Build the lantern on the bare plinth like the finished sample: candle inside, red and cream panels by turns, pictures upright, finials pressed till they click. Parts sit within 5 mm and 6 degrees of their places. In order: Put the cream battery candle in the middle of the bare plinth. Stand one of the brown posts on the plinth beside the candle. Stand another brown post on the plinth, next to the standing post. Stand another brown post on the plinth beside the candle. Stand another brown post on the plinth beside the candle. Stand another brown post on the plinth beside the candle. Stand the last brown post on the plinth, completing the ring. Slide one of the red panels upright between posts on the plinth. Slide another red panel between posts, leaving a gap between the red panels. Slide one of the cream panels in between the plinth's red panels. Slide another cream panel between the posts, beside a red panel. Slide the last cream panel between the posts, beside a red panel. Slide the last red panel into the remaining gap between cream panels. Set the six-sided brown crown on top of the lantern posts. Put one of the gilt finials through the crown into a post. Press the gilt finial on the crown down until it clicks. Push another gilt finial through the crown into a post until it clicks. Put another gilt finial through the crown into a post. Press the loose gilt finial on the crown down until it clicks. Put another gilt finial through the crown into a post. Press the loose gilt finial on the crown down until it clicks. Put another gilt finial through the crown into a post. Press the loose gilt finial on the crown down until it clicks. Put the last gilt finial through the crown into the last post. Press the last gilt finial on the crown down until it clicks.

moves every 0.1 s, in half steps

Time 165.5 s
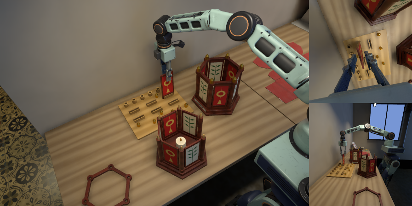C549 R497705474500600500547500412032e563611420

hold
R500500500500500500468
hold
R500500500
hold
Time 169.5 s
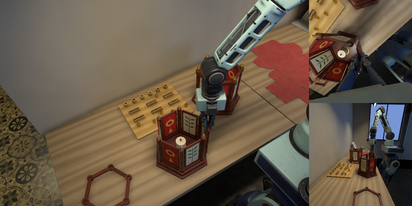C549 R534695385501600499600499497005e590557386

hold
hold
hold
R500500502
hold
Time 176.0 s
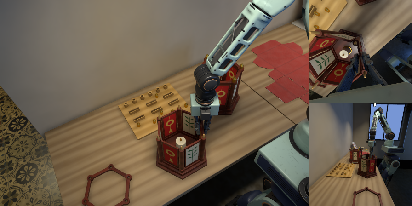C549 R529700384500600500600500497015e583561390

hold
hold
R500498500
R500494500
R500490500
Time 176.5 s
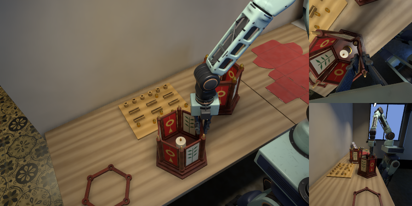C549 R529699384500600500600500497015e584561390

R500484500500500500517
R500472500
R498460498
R496448496
R484446492500500498508
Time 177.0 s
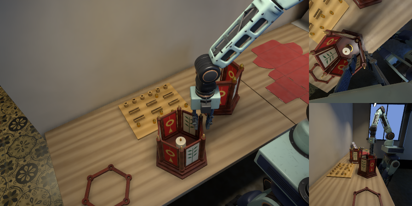C549 R528690384500600500600500497032e590556386

R462456482
R436468470
R418474460
R410480458
R406484456500500502500
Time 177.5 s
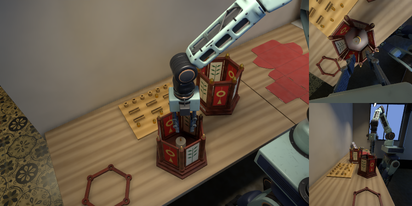C549 R511681376501600500600499497040e581559385

R406490456
R408498454
R410514458
R412530460
R418546462
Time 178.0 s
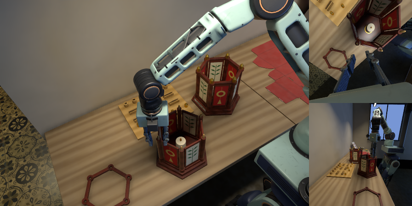C549 R484685363502600500600499497040e560571384

R426560464
R432568468
R434574470
R436578470
R436578472
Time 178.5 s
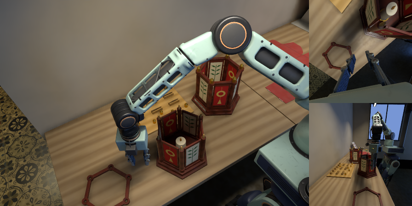C549 R466704354502600500600498497040e540590379

R436576472
R438576472
R440576472498500504500
R442572474
R454560480
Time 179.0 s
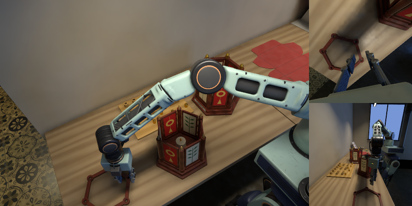C549 R450725346502600500600498497040e526614369

R472544488
R488526496
R496512502
hold
hold
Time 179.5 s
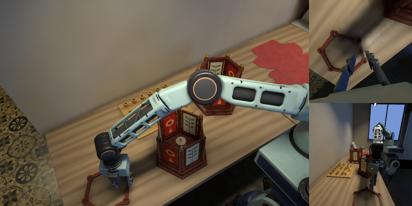C549 R448730345500600500600500497040e524621366

hold
R502514500
R506530500
R506548500
R502554500
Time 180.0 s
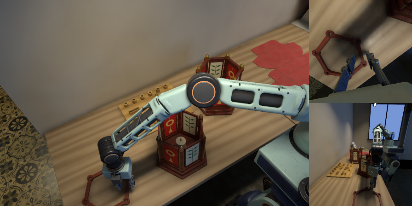C549 R449737346500600500600500497040e523624366

R500546498
R500532498
R500516500
hold
R500502502500500500490
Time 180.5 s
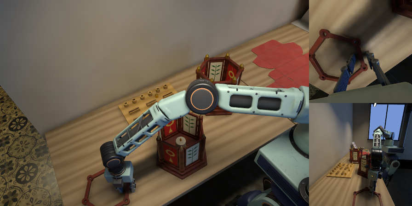C549 R449743345500600500600500497040e523629365

R500502502500500500467
hold
hold
hold
hold
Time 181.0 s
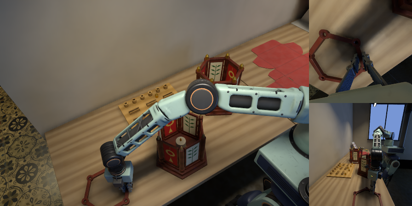C549 R449743345500600500600500497013e523629365

hold
hold
R500482500
R502462500
R514438506e512444524
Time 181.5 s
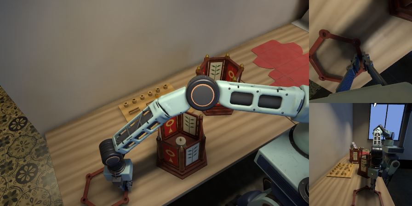C549 R449738346500600500600500497013e523626365

R528420512e522422536
R536408518500500500500e530412540
R542402520e536408536
R544402520
R544404520
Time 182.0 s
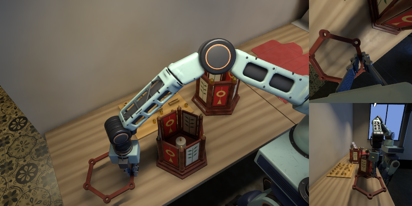C549 R459713351499600500600501497013e532602375

R546402520
R546402520
R546404522
R548406524
R558414526
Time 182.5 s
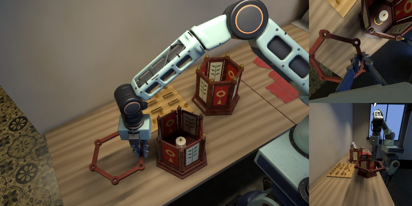C549 R472687357499600500600501497013e547581380

R568426530
R580450538
R590474544
R596492548
R596500548
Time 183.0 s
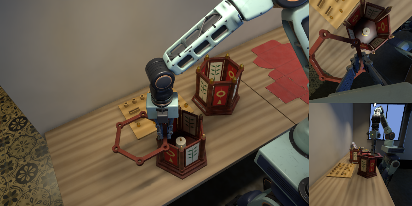C549 R493677367499600500600501497013e569564384

R598506548e576464506
R598508546e574468500
R596508546
R596508546
R584508542
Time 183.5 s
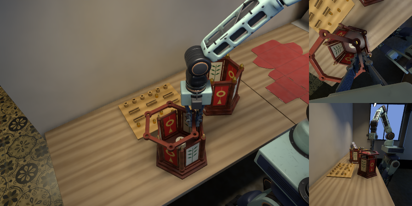C549 R520679380499600499600501497013e590555382

R566510532
R540518520
R516522508
R504516502
hold
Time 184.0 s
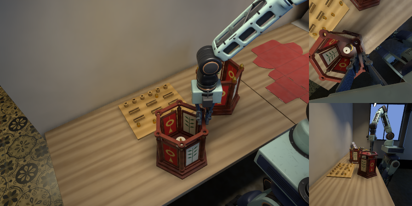C549 R530684384500600499600500497013e594553382

hold
hold
hold
R498504502
R498508502
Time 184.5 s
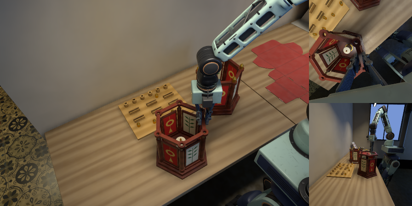C549 R529684385500600499600500497013e594554382

R498510502
R500508502
R500508502
R500510500
R500510500
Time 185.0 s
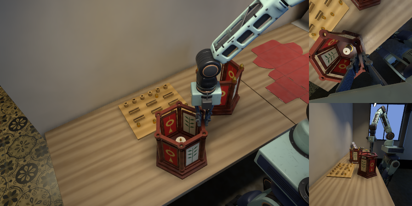C549 R529687385500600499600500497013e592555384

R500510500
R500510500
R500508500500502502500
R500508500
R500510500
